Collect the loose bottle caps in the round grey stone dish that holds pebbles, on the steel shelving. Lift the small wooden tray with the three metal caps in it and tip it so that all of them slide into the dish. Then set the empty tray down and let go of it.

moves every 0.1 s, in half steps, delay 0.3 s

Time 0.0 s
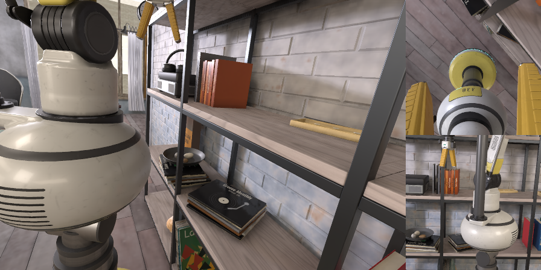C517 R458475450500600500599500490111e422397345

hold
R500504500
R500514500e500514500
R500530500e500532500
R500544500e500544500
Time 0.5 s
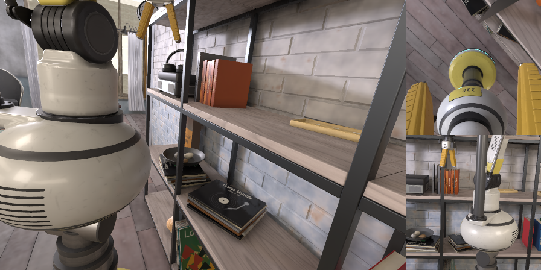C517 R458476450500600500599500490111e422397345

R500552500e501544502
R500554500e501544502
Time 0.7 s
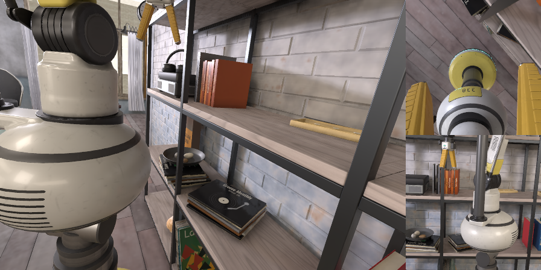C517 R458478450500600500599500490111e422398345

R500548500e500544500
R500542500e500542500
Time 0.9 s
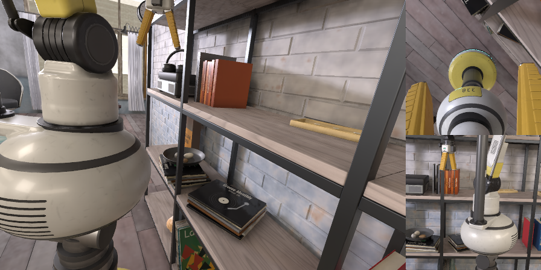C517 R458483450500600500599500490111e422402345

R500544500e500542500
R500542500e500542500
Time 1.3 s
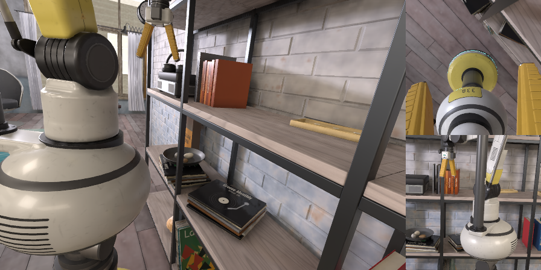C517 R458493450500600500599500490111e422411346

R500540500e500544500
R500540500e499544498
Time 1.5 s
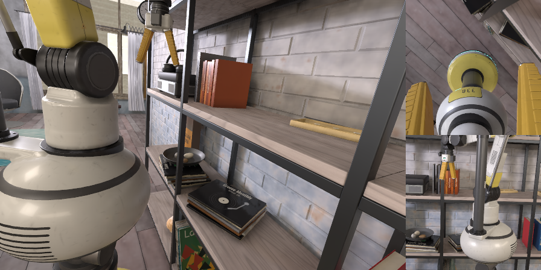C517 R458497450500600500599500490111e422415346

R500530500e499544498
R500518500e499530498
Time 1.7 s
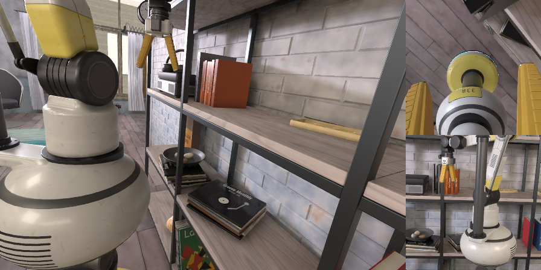C517 R458502450500600500599500490111e422420346

hold
hold
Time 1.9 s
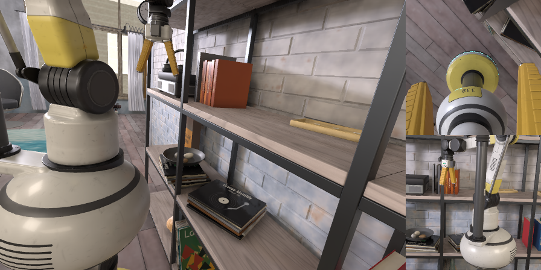C517 R458505450500600500599500490111e422424346

hold
hold
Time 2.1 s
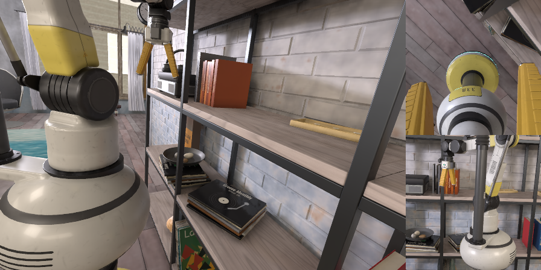C517 R458507450500600500599500490111e422428345

hold
R506502498501504497500
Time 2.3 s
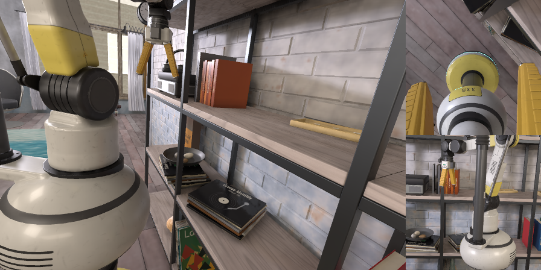C517 R458507450500600500599500490111e422428345

R516502495500510493500
R530504490498518487500
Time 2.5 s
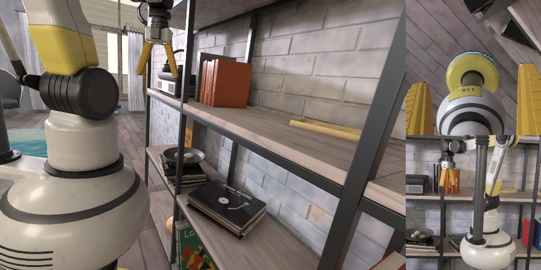C517 R458507450500600500599500490111e422428345

R542506487496524483500
R550508484496528479500
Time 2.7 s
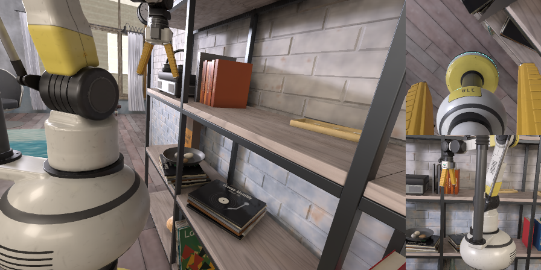C517 R459507449501600500599499488111e422428345

R551506483496532476500
R552504481498532475500
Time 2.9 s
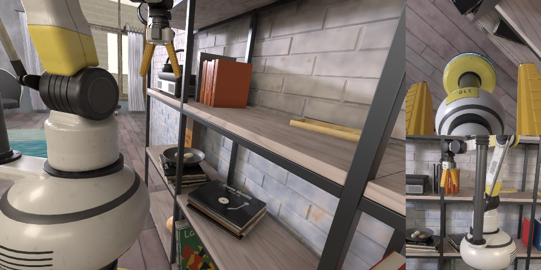C517 R462507448506600499598494481111e422428345

R553504479498532475500
R553506479498532475500
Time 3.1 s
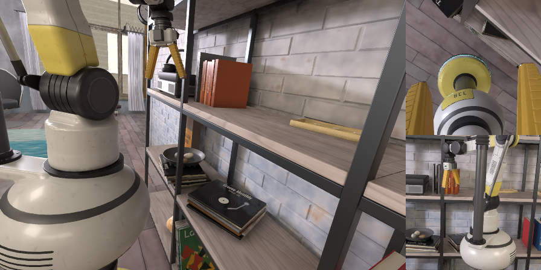C517 R467508447513599497595486471111e422428345

R553506479498532475500
R555504478498532475500
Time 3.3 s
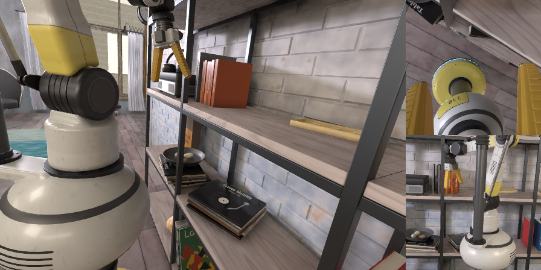C517 R473508444521598494589478460111e422428345

R554502477499532477500
R554502477499532477500
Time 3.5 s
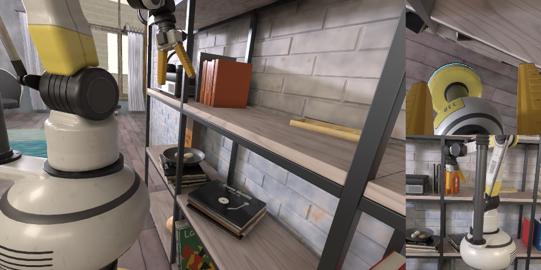C517 R478509442528595491582471450111e422428346

R555502474501532476500
R556502473501532476500
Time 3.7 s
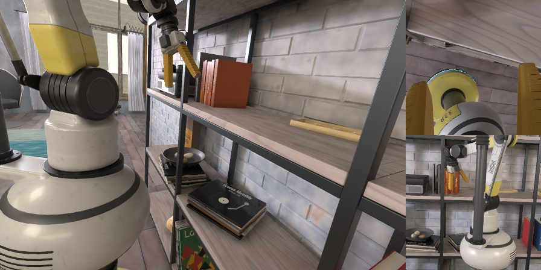C517 R484509440535593487573464441111e422428347

R557502470501534476500
R560502471502534477500
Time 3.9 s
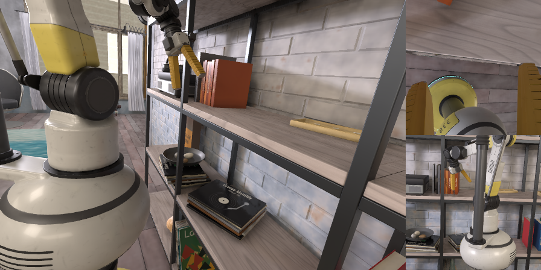C517 R490510438540590482562459433111e422427349

R562502467504532476500
R566500462505532478500
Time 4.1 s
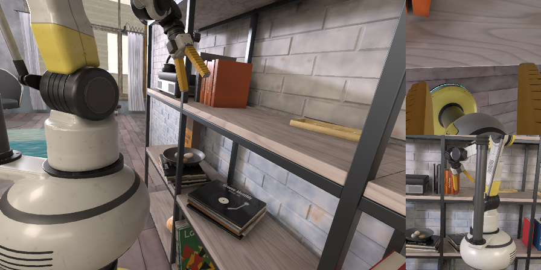C517 R496510434545586478550454426111e422427351

R569500460505534478500
R572502460507534478500
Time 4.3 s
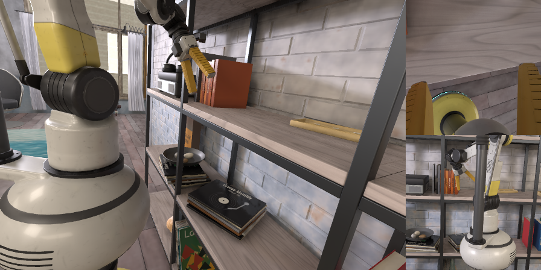C517 R502510431549583473537452420111e422426354

R578504459510532479500
R583504458513532480500
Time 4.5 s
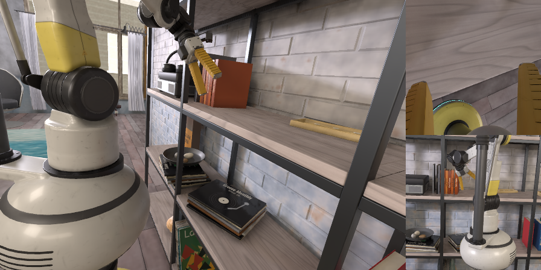C517 R509510427552580468524451416111e423426356

R585504459514532481500
R590504463516532480500
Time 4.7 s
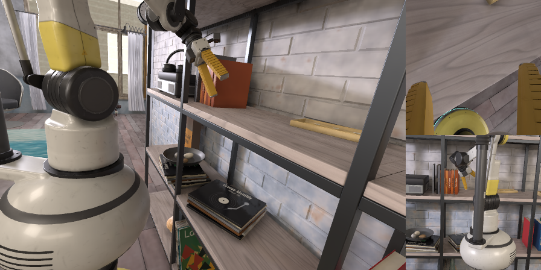C517 R517511423553577464509453412111e424425360

R594504465519530481500
R596506468519530481500
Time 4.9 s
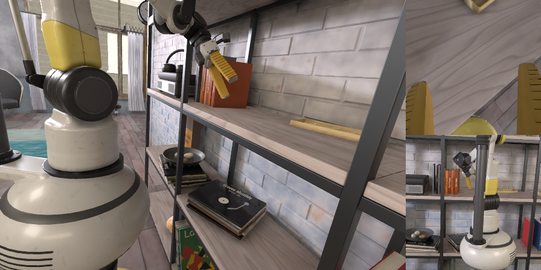C517 R525511418554575462496457410111e425425363

R596508468517530482500
R600508471517530482500
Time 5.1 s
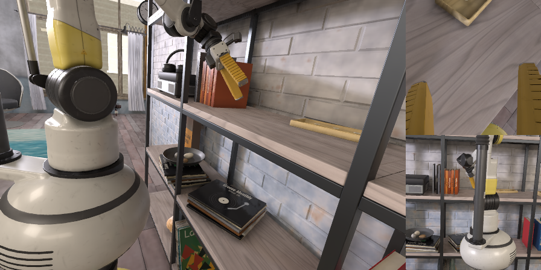C517 R535511414554574460482463409111e427424367

R601508472519530481500
R601508472519528481500
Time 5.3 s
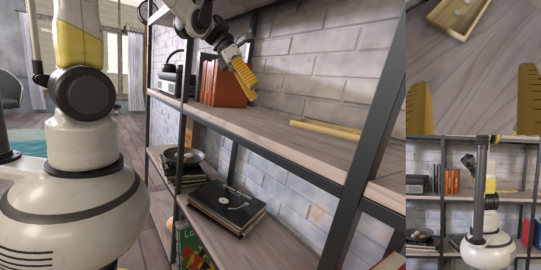C517 R545512411554573458470470409111e431424371

R601510472519528481500
R590508477515524483500
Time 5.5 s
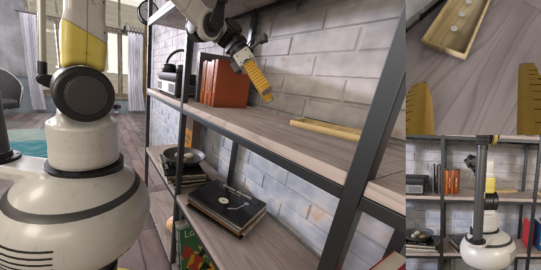C517 R555513408554572457459478412111e437424376

R573506481513520487500
R552506488510514489500
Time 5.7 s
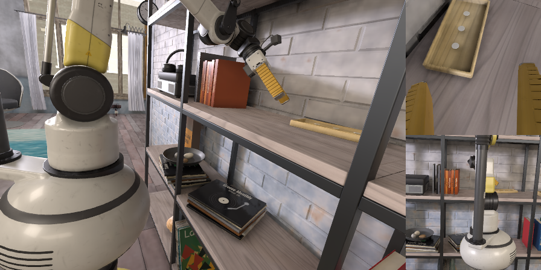C517 R566514405554572456448487415111e443425379

R535504491507508493500
R517502496
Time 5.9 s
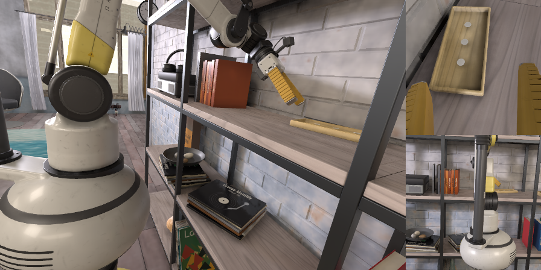C517 R574515402554571455440494420111e450427382

hold
R500500500
